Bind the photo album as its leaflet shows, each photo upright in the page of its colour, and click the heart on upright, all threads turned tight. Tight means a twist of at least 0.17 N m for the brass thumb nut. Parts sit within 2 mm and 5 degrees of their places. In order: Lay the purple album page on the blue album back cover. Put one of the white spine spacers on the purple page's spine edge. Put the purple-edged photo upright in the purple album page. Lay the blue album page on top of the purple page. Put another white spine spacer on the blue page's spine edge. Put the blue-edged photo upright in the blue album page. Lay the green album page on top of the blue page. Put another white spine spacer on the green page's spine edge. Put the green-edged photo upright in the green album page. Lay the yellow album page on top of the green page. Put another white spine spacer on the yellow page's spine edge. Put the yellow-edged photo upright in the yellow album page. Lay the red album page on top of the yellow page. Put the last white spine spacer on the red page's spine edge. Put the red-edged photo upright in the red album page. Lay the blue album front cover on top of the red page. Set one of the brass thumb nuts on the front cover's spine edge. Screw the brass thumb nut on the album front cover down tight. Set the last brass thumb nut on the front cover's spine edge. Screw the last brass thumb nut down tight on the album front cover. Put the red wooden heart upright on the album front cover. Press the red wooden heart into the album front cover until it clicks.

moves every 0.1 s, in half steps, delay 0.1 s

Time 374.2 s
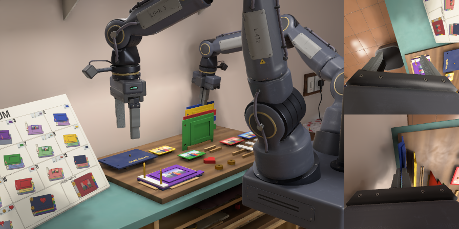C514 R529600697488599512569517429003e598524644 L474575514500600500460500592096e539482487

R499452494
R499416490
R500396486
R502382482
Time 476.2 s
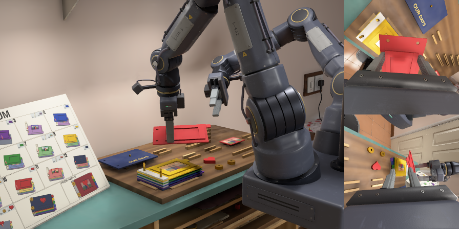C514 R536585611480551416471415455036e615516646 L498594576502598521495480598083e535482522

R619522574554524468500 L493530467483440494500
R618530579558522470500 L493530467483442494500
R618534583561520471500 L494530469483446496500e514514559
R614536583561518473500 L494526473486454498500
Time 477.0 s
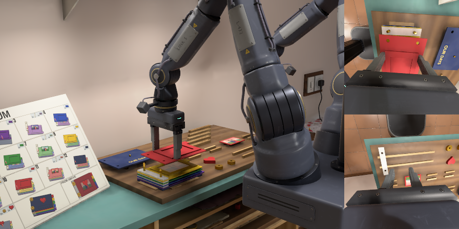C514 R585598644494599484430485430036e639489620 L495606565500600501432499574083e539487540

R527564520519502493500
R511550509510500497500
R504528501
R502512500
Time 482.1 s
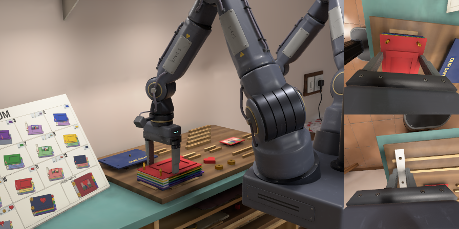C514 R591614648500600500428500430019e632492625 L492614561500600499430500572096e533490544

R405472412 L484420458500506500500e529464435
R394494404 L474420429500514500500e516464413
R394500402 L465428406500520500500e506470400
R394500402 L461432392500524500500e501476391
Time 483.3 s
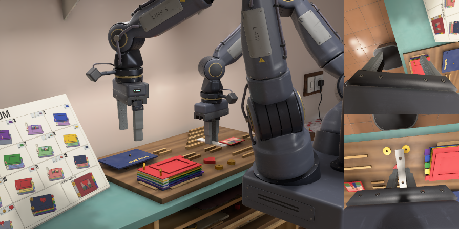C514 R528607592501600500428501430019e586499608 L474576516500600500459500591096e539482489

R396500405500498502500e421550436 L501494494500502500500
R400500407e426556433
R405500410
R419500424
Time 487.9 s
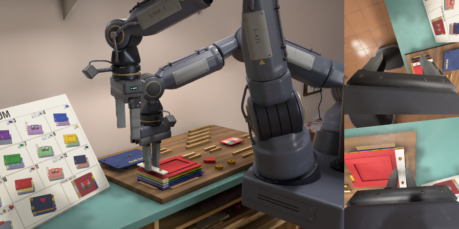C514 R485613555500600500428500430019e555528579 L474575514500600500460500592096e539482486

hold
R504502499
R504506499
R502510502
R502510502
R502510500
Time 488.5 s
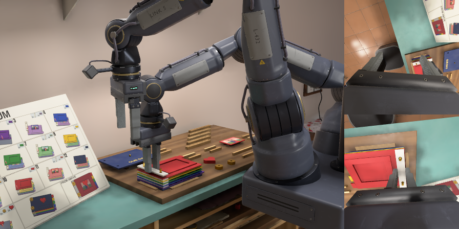C514 R485614555500600500428500430019e555529579 L474575514500600500460500592096e539482486

R504506499
hold
hold
hold
R502498500500500502510
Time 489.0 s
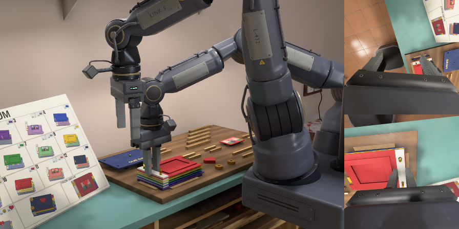C514 R485616555500600500428500430019e555529579 L474575514500600500460500592096e539482486

R502498500500500502505
hold
hold
hold
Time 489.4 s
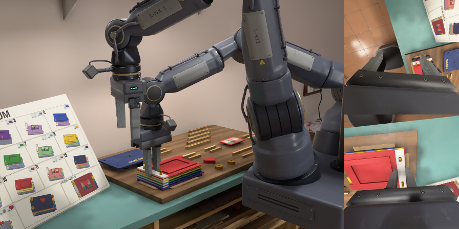C514 R485616555500600500428500430024e555529579 L474575514500600500460500592096e539482486

hold
R504486501
R504466501
R514446516
R532438540
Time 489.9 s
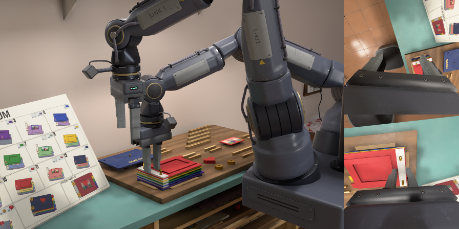C514 R485613555499600500428500430024e556527579 L474575514500600500460500592096e539482486

R552448572500490500540
R570474595500476498540
R579492606500460498540
R582498612500448500540
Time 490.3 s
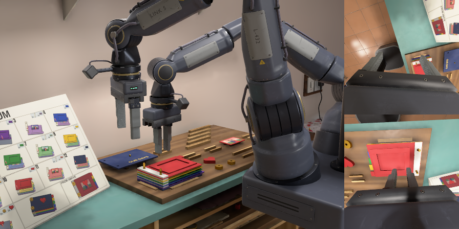C514 R495603568499600500434500425024e564514590 L474575514500600500460500592096e539482486

R582498610500442500540e564468596
R582498612500438500531
R582500612500434500500
R582500610502432500500
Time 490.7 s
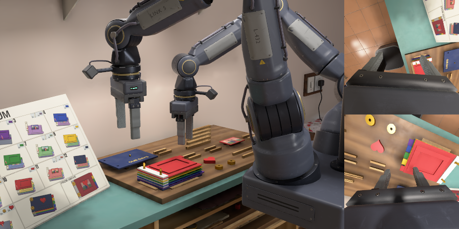C514 R512603591499600500469499405065e578506610 L474575514500600500460500592096e539482486

R582498608502432498500
R582498612502432498500
R582498614500432500500
R580498612500436500500
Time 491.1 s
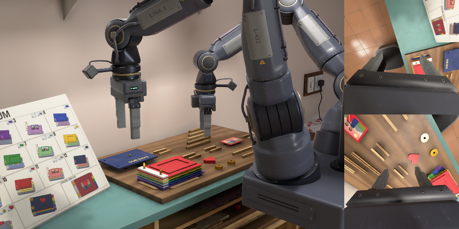C514 R528603614500600500517500402068e595504625 L474575514500600500460500592096e539482486

R580500612500438500500e584508553
R582502608502444498500e581510545
R569512593502454500500
R554528571500468500500
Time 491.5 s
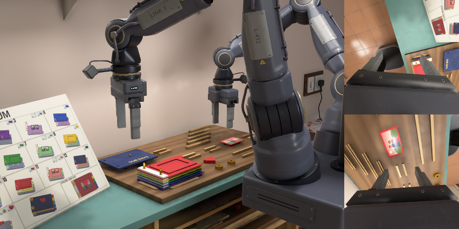C514 R545604637499600500558500418068e612504636 L474575514500600500460500592096e539482486

R534538544500482500500
R517538520
R507528507
R502512500
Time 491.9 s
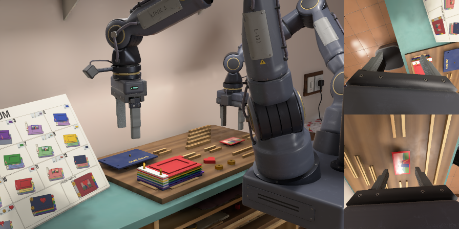C514 R553610648499600500570500428068e618508640 L474574514500600500460500592096e539482486

hold
hold
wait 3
R500500498
hold
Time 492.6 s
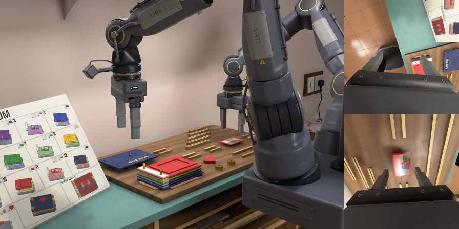C514 R553612648500600500570500428068e617509641 L474575514500600500460500592096e539482486

hold
R502498500
R502500500
R502516500
R504532499
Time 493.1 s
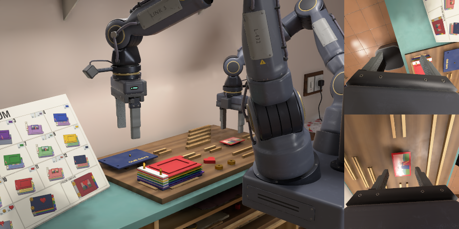C514 R553612648499600500570500428068e617509641 L474574514500600500460500592096e539482486

R504536497
R504532499
R502524500
R502516500
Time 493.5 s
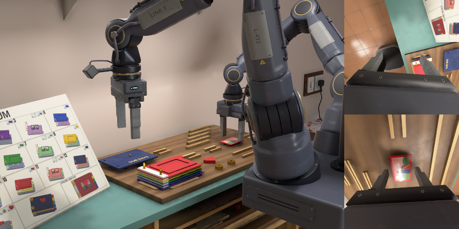C514 R553620648500600500570500428068e614512643 L474574514500600500460500592096e539482486

R502508498
R502506498500500500460
R502502500500500500460
R502500500500500500460
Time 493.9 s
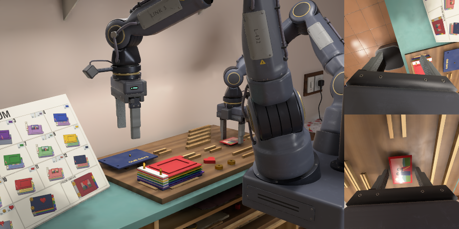C514 R553622648500600500570500428068e613513643 L474575514500600500460500592096e539482486

R502498500
R502498500500500500460
R502498500500500500490
R502498500500500500490
R502498500500500500490
hold
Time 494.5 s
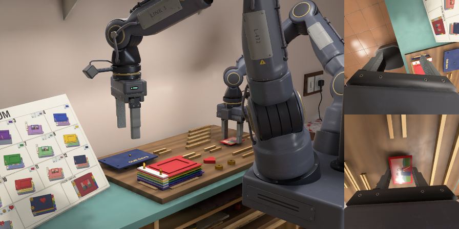C514 R553622648500600500570500428054e613513643 L474575514500600500460500592096e539482486

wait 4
R502478498
R499454496
R491430481
R479424463502500500500
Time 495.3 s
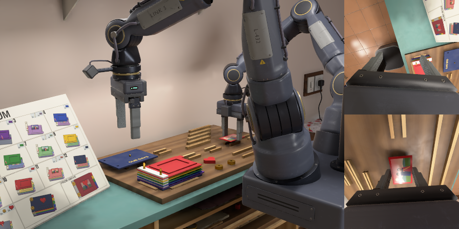C514 R553618648500600500570500428054e615511642 L474574514500600500460500592096e539482486

R458444433502500498500
R441470407502498498500
R433490392502498498500e428504474
R432498390504500497500e421510470
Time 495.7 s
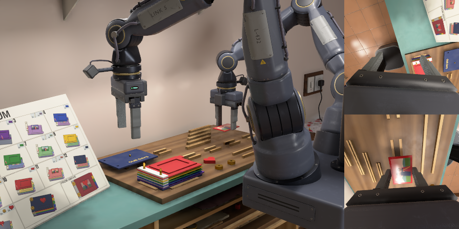C514 R544606635501600501570500428054e610505636 L474574514500600500460500592096e539482486

R432500390502500498500
R433500392502500498500
R433500392502500498500
R430500390504498497500
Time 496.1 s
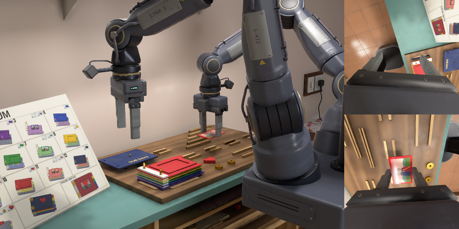C514 R530606612503600503570500429054e593508628 L474575514500600500460500592096e539482486

R433500392
R433500392502500498500
R435504394502500498500
R440508403
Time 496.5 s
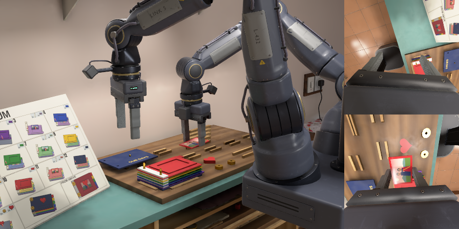C514 R515606590505600505570500429054e576512615 L474575514500600500460500592096e539482486

R451516420e446540443
R461522439e456540456
R476522461500500502500e469530468
R487516476e481520478
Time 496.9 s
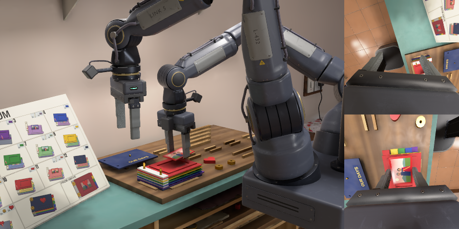C514 R503610573506600506571500429054e564520602 L474575514500600500460500592096e539482486

R497508490
R502502498500500500500
hold
R502498500
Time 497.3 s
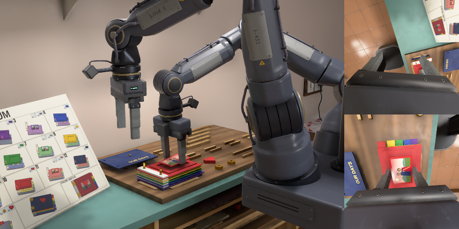C514 R501612570506600506570500429054e562523600 L474575514500600500460500592096e539483486

hold
R500502498
R498506498
R498508498
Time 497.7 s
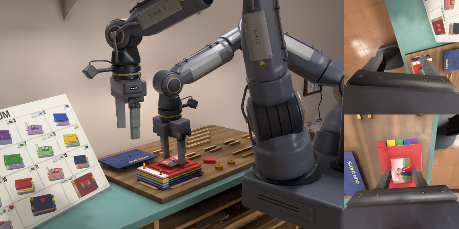C514 R501613569506600506571500429054e561523599 L474575514500600500460500592096e539483486

R500506498
R500504498
R500504498
hold
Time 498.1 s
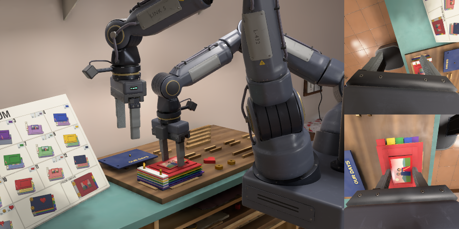C514 R500614569506600506571500429054e560524599 L474575514500600500460500592096e539483486

R502500500500500500510
R504500499500500500509
hold
hold
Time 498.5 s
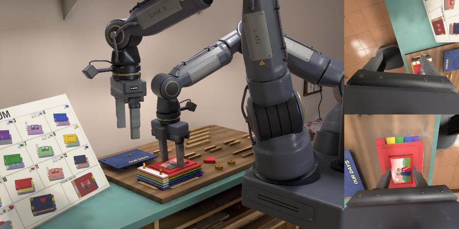C514 R500614569506600506571500429055e560525598 L474575514500600500460500592096e539483486

R502498500
hold
hold
hold
R504478501 L503504520500492500500
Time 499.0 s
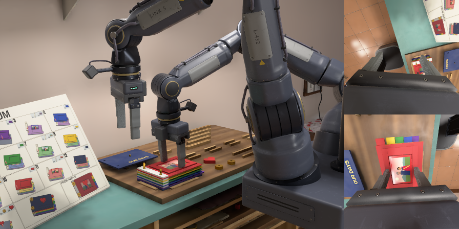C514 R500614569506600506571500429063e560525598 L474575514500600500460500592096e539483486

R509454507 L500510542500480500460
R525432523 L497516569500466500460
R544428540500502500500 L494522586500454500460
R569440563502516500500 L492530602500440500500
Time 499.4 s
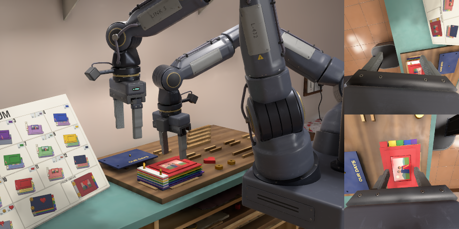C514 R502607571506600506570500429063e563520600 L473577522500600500448500586096e539480501

R590464582502534502500 L491532612500430502500
R599482591502550502500e586442565 L491530610500428502460e489528627
R604486593500562502500 L491530610502428502460e493536622
R604488593500568502500 L491530608502426502464e496542614
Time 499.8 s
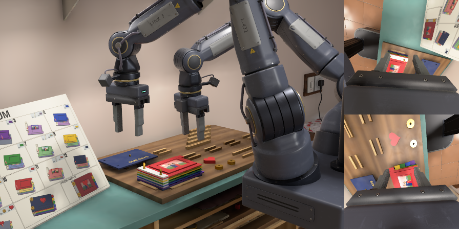C514 R518598586506600506554502416063e579506611 L471584544500600499415500553056e536483528

R604488593501572504500 L492530604502426502500e498548603
R601488591503574504500 L492528604502426500500e499554597
R599490591501576504500 L492528604502426500500e500560591
R600490593501576504500 L489530611500426500500e500568587
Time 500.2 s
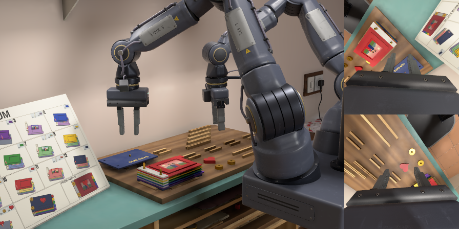C514 R539596605505600504506503400063e601496619 L469590567500600500400500503023e536493551

R600490593499574504500 L489530613500428500500e499574581
R597488590499568504500 L489534613502430502500e494578574
R594488584501564504500 L488538607502434502500e491578564
R583490571501552504500 L491546584502450500500e487570550
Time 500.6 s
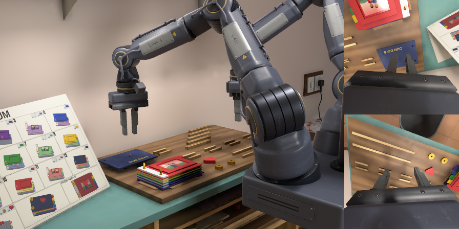C514 R560594624503600500455502411063e622490619 L467597590500600499412499453020e536508568

R566494557501538504500 L495552555502466500500
R546496540500524502500 L496546527
R530496528500514500500 L497534508502494502500
R514496512500506500500 L498514500
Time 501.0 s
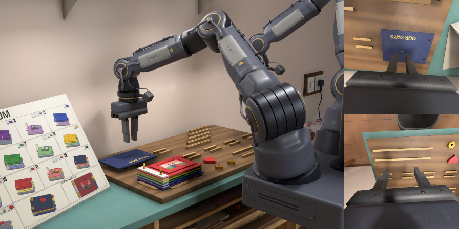C514 R574593637500600500430500428063e633487617 L466608603500600499427500431020e533520576

hold
R502498498 L502498498
hold
L500502498
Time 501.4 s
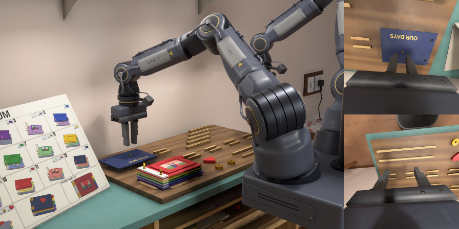C514 R576592639500600500428500430063e634487616 L466610604499600500428500431020e533521576

L500514498
L498530498
L500538498498500498500
L499534496
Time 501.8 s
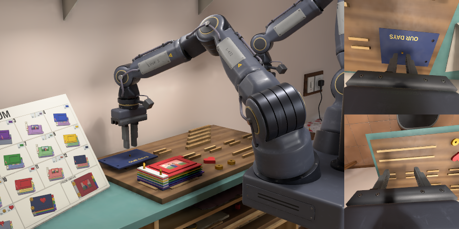C514 R576592639500600500429500430063e634487616 L465613604499600500428500431020e532523577

L499524496
L502516498
L502510498
L500504498500500502480
